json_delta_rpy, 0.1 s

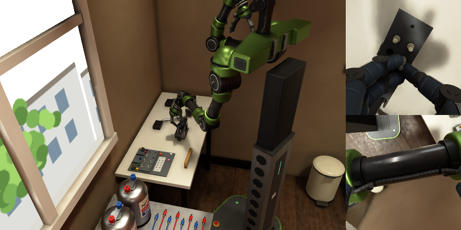R 276 -197 1626, 0 0 -100, 100 0 0, 126, tips 0 -75 146, 12 74 147, -12 74 147. L 562 88 965, -9 -2 -100, 61 79 -7, 0, tips 0 5 145, 12 -9 147, -12 -5 145. Base. Camera -663 1274 2261, 60 -56 -58, -71 -70 -5

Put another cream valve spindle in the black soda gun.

{"left": {"position": {"x": -0.1, "y": 0.0, "z": -0.8}}}
